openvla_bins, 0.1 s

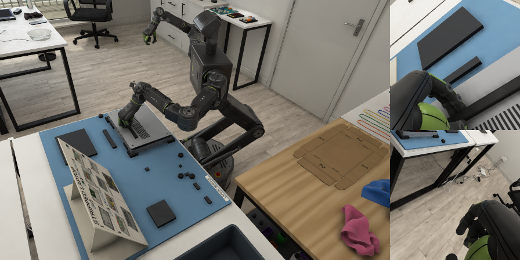R -311 -601 1866, -7 77 63, -59 48 -65, 17, tips 17 24 107, 17 70 108, 7 43 74, -10 40 66, -21 39 59. L -352 -29 1387, -4 72 69, 83 -37 43, 10, tips 16 -34 125, 24 -59 126, 7 -60 125, -10 -43 56, -22 -42 51. Base. Camera 954, 7 -77 -64

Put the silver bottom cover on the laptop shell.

128 128 128 128 128 128 47 128 128 128 128 128 128 128 128 128 128 128 128 128 128 128 128 128 128 128 128 128 0 128 128 128 128 128 128 128 128 128 128 128 128 128 128 128 128 128 128
